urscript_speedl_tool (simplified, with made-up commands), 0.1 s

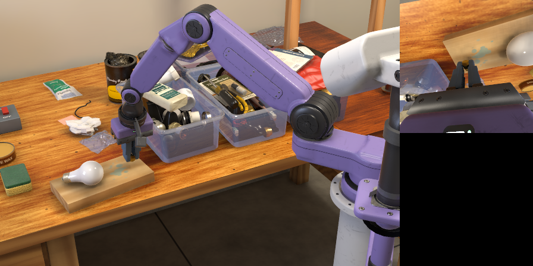R -196 806 1286, -13 96 25, -88 1 -48, 14. Camera 876, -1 50 86, 100 2 0

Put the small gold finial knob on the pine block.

speedl(in_tool([0.009, 0.003, 0.006, 0.00, 0.00, 0.00]), a=5)
rq_move(233)
